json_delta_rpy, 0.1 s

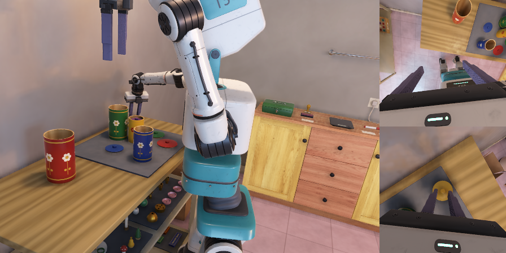R 489 -721 72, 13 -22 -97, -85 -52 0, 34. L 360 97 554, 0 0 -100, 0 -100 0, 128. Base. Camera 98 969 676, 3 -94 -35, -99 -6 9

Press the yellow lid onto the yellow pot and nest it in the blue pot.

{"right": {"position": {"x": 0.3, "y": -0.6, "z": -3.7}}}
